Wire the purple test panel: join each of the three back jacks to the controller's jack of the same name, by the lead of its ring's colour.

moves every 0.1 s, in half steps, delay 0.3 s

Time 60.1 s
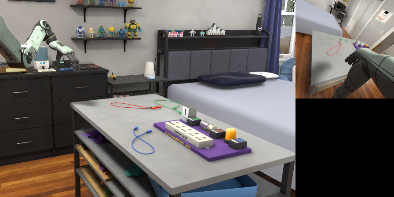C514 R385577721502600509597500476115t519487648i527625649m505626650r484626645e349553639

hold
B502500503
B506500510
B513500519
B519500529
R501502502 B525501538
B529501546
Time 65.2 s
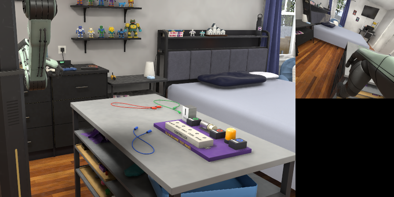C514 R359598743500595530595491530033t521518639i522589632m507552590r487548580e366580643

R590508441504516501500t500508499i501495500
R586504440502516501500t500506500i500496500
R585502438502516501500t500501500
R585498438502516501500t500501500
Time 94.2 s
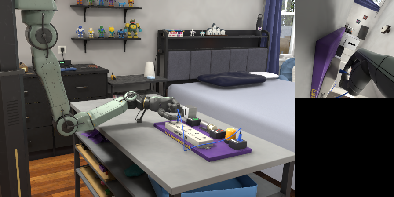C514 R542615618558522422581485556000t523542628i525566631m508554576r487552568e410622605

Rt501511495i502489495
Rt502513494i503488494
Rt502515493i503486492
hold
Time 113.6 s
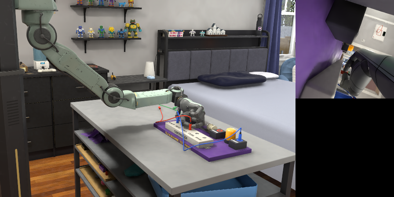C514 R552619593469532411593494465000t521542629i525565631m508555575r486552567e461592623

Rt501503499i501497499
R500500500t500499500i500500499m500500501
Ri500501500m500501500
Ri500501500
Rt500499500i500501500
Rt500497500i499503500m500499501r500500501
Rt501493500i498509499m500498505r500498504
Rm500497509r500497507
Rt501498500i499505499m500498509r500497508
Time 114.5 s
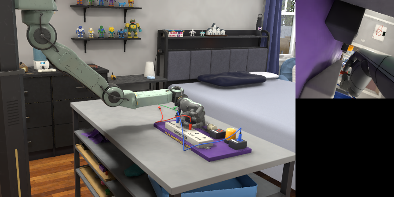C514 R552618594469532411593494465003t520540629i525568632m508555574r486552566e461592623

Rt501502500i500501500m500500507r500498508
Rt501503500m500501506
Rt500503500i500499500m500500503r500500503
R501492504t500502500m500500502r500500502
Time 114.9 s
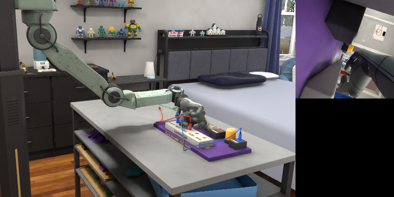C514 R552618593469532411593494465010t522534629i523576631m508552584r486549575e461592623

R502480509504498501500m500500501
R504458518512494503500
R503442526519492505500t500497500i500502500
R503438534526488505500i500503500
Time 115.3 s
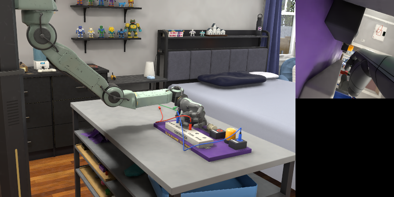C514 R552617594469533411594494465007t522537629i524575631m508552589r486548579e461592623

R500444537529486506500
R496452538531486506500
R495460542531486506500
R489468549532486504500
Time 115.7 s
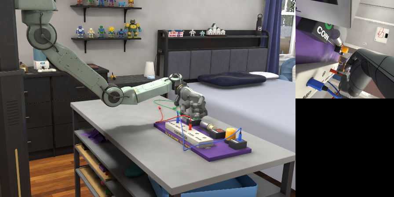C514 R553606601474546415596502472011t522535629i524578631m508552589r486548580e460592624

R485472556532486504500
R480480565532486504500
R478488573534486505500
R472496580534486503500
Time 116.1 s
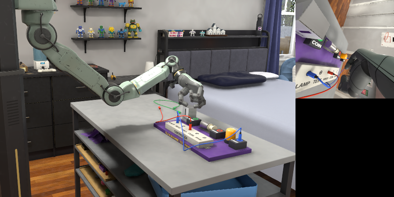C514 R552598611482565426598512486011t522535629i524578631m508552589r486548580e461591625

R469502585532488503500
R465508590531488502500
R467510593531488502500
R467514593531488502500
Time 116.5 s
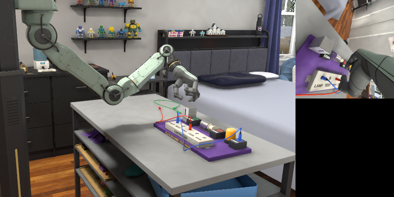C514 R547597629488581443599516501011t522535629i524578631m508552589r486548580e459591628

R467516591531490502500
R465518590532490503500
R468520589532490503500
R470522589532490504500
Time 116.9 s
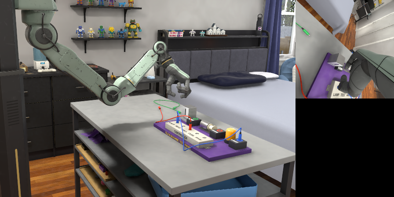C514 R541599647491591459598515513011t522535629i524578631m508552589r486548580e457593631

R469524591532492504500
R470526589532492504500
R472528590532490504500
R472532588532490504500
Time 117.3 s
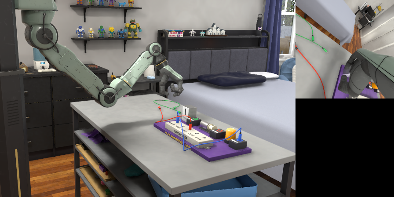C514 R534603668492598480596513524011t522535629i524578631m508552589r486548580e452595633

R475538586534492505500
R475544586534492505500
R476550583532492504500
R479556579530492504500
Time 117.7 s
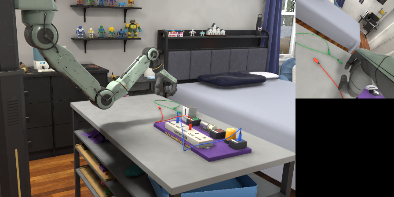C514 R526610692489599505593508535011t522535629i524578631m508552589r486548580e446600634

R481562571528494503500
R487554548520496501500
R493544525512498501500
R499528510
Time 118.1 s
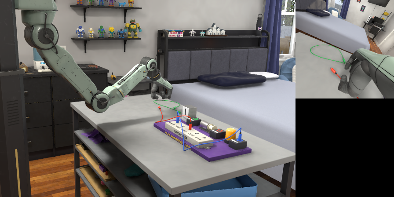C514 R521619708485596524591503542011t522535629i524578631m508552589r486548580e442603633

R499516502
R500506500
hold
R500502500
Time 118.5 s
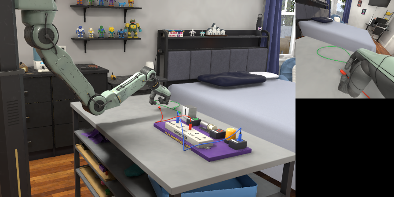C514 R520628716484593533590500545011t522535629i524578631m508552589r486548580e439605631

hold
hold
hold
hold
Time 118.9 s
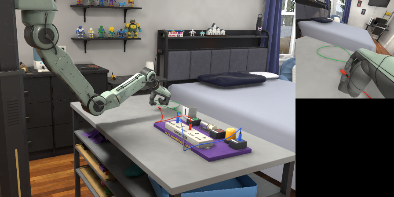C514 R520629716484593533590500544011t522535629i524578631m508552589r486548580e439606631

R500500500502500501500
hold
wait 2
R507506504
R515514506
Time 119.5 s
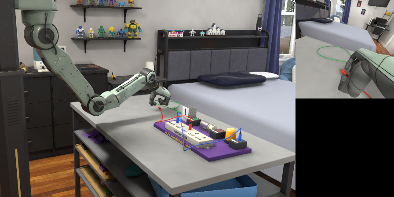C514 R519629716484593534590500544011t522535629i524578631m508552589r486548580e439606631

R517518507
R513522506
R507520504
R502516501t500502500i500498500
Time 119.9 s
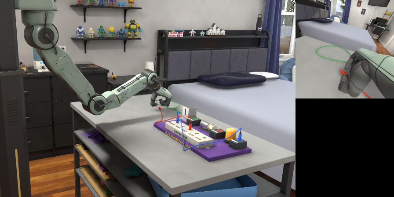C514 R522631717483593534590500544011t522535629i524578631m508552589r486548580e440605632

R500514500t500505500i500495500
R500510500i500495500
R500506500i500495500
R500506500i501495500
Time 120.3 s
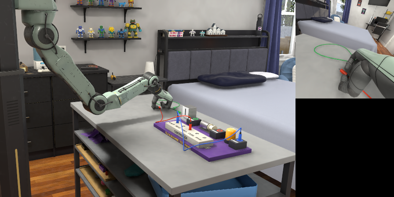C514 R523635718483593534590500544010t522536629i524577631m508552589r486548580e440604632

Rt500501500i501495500
R500506500t500502500i501495500
Rt500498500i500499499
Rt500504498i500495497m500500499r500501499
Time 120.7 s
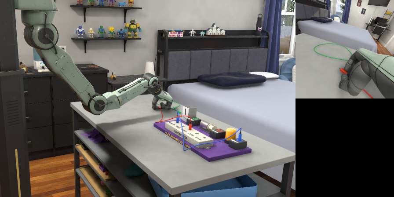C514 R523636718484593534590500544002t522540628i524570631m508552589r486548580e440605632

R500500500t501509496i502491495m500500496r500500496
R500494500t501514494i502488493
R500486500t502510496i502491495m500500496r500500496
R500480500t501507498i501493497m500500496r500500497
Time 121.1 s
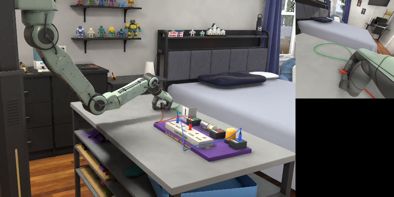C514 R523636718484593534590500544000t522541627i525567630m508552587r486549578e440605632

R500480500t502505499i501495498m500500496r500500497
R500482500m500500496r500501497
Rm500500496r500501497
R500496500m500500496r500501497
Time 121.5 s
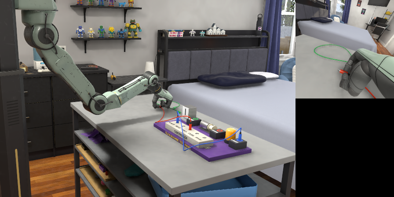C514 R523633718484593534590500544000t522542627i525566630m508553583r486548574e440604632

hold
Rt501506498i501493497m500501498r500501498
R500498500
R502488494498500499500m500501499r500501498
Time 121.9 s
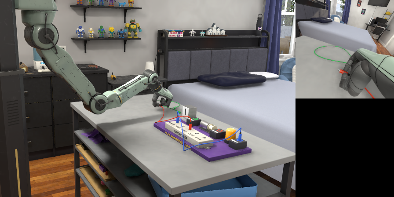C514 R523631718484593534590500544000t522542628i525567630m508553577r486550570e441604632

R504474485494502498500
R509460459489502495500
R514452431481502493500t502508497r500501500
R517452415477502492500t502509496i501492496
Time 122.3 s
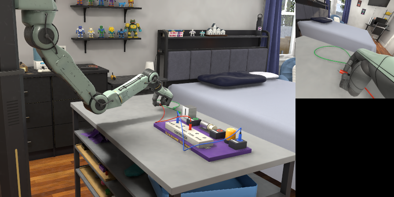C514 R523629717484593533590500544000t522542628i525566631m508554576r486551568e441604632

R520456412475502491500t503510496i502491495
R520462410473502493500t503512495i502489494
R520464410473502493500t503513494i503488493
R520466410473504491500t503514493i503487492
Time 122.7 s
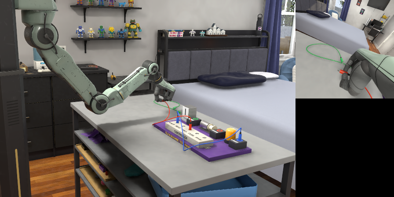C514 R527619701491597520591500542000t522542628i525566631m508554576r486552567e443603631

R521466408473504491500i501486492
R523466409473502491500t503515493i498486492
R523468409475502491500i499486492
R525470407475504493500
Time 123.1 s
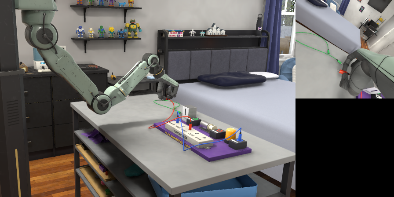C514 R531611681498600502592502540000t522543628i529566631m508554576r486552567e445603628

R525470407473504493500t505515492
R525472407473502491500
R524476409473502491500
R527480408475504491500
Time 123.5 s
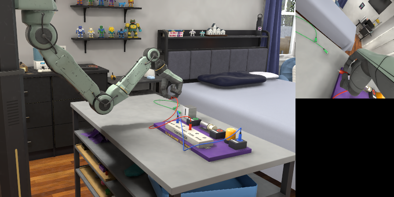C514 R537603657504598481593503536000t521543629i526565631m508554576r486552567e450601624

R529480408475504491500
R531482409473502491500t504512494i501490494
R533484409473502491500i501489494
R537488408473504491500t504511494i501490494
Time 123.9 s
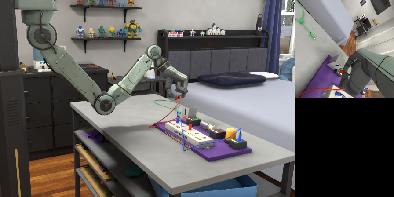C514 R543598636510592463594503534000t522543629i526566631m508554576r486552567e452601619

R538492411473504491500t503510495i501492495
R544496413474504489500t503511494i501490494
R551500417472502488500t502513494i501489493
R562508425470502488500t503514493i502487492
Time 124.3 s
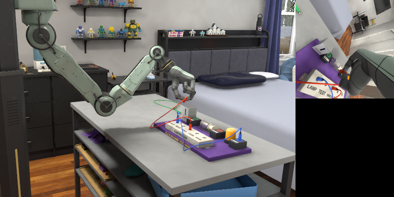C514 R550595617514584448595503531000t523542629i526566631m508554576r486552567e453601616

R571518436468504487500t503515492i503486492
R578530455468504487500
R584540471470502488500
R580546488474500489500
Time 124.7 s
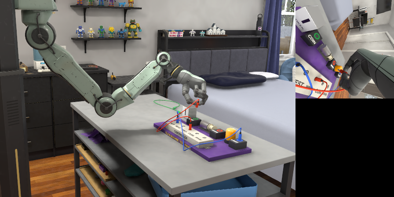C514 R565596597519567429596502528000t523542628i526566631m508554576r486552567e456600610

R568550500480500490500
R550546507486500492500
R531538508491498494500
R513526506
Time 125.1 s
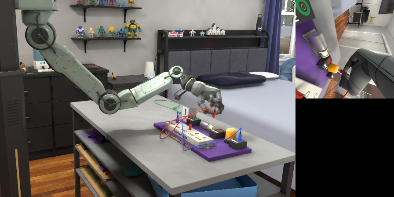C514 R580604592521552417597501525000t523542628i525566631m508554576r486552567e459597611

R505516503t503515493i503487492
R501510502t502511495i502491495
Rt502507497i501494497r500500499
hold
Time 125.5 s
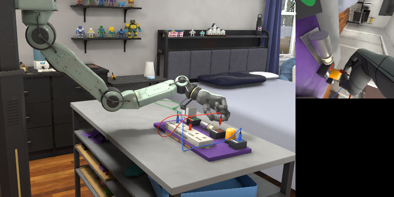C514 R586611592522547414597500525000t523542628i525566631m508554576r486552567e462594612

R500500500
hold
hold
hold
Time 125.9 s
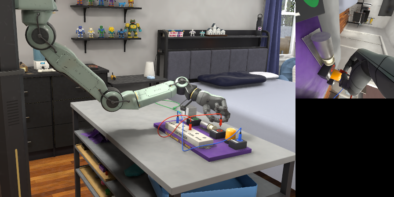C514 R586612592523547415597500525000t523542629i525566632m508554576r486552567e462594612

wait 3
R501506504489500501500
R500512506481500503500
R500512508478500504500
R500508506481500503500
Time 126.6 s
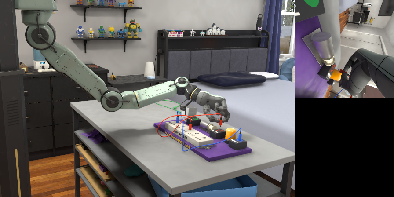C514 R586612592522544413597501525000t524542629i525566632m508554576r486552567e462594613

R499508504487500503500
R499506502491498502500
R500506500
R500510500
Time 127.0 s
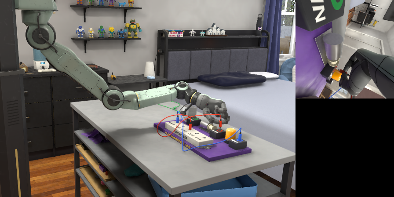C514 R586614594521533408597506525000t524542629i525566632m508554576r486552567e463593615

R500510500
R500508500
R500508500
R500508500
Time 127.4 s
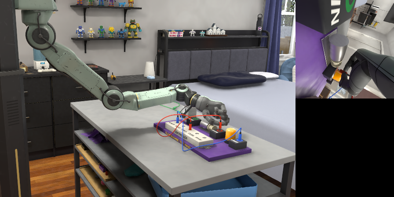C514 R586616594522531407596508525000t524542629i525566632m508554576r486552567e462593615

Rt501508497i502492495r500500501
R500506500t502509496i502490494
Rt502511495i502489493
R498506499t502512495i502488493
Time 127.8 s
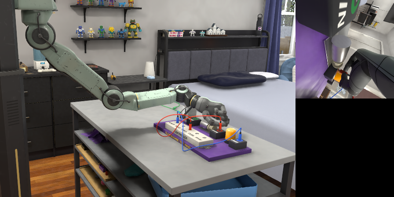C514 R586616594522531407596508525000t523542629i525566632m508554576r486552567e463593615

Rt503514493i503486491
Rt503515493i503485491
hold
hold
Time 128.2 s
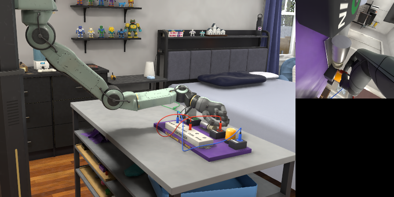C514 R586617594522531407596507525000t522543628i525566631m508554576r486552567e463593615

hold
R497508497t503517491i502482488
R495510495t504520489i503479486
R495514495t504521488i503479485
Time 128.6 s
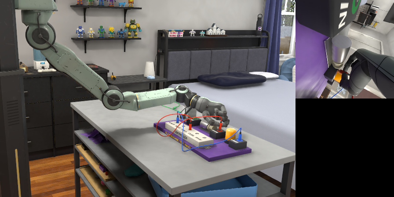C514 R587617594522531407596507525000t522543629i526566632m508554576r486552567e463593615

R495516497i504479485
R497520497
R497522497
R497522497
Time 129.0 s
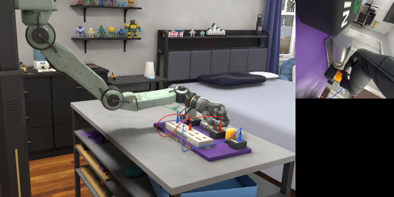C514 R586617593522531408596507526000t522543628i525566631m508554576r486552567e462593615

R497524497
R497526497
R495528497
hold
